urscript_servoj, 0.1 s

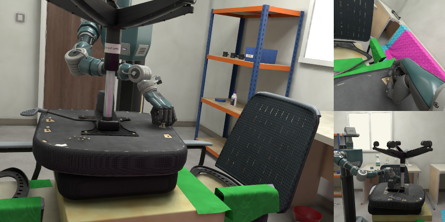R joints 58 -20 -87 68 51 -49 8, 374 408 817, 2 9 -100, 17 98 9, 5, tips 14 32 106, 22 59 108, 6 45 76, -10 41 68, -21 40 61. Torso joints 672. Camera 1526 888 1144, -91 -37 -21, -40 91 11
servoj([1.0134, -0.3416, -1.5155, 1.1844, 0.8914, -0.8618, 0.1406])
rq_move(242)
set_thumb([0.014, 0.032, 0.106])
set_index([0.022, 0.059, 0.108])
set_middle([0.006, 0.045, 0.076])
set_ring([-0.010, 0.041, 0.068])
set_little([-0.021, 0.040, 0.061])
set_torso([0.672])

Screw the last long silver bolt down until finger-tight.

servoj([1.0138, -0.3425, -1.5160, 1.1838, 0.8906, -0.8626, 0.1414])
rq_move(252)
set_thumb([0.008, 0.035, 0.106])
set_index([0.027, 0.055, 0.108])
set_little([-0.021, 0.040, 0.060])
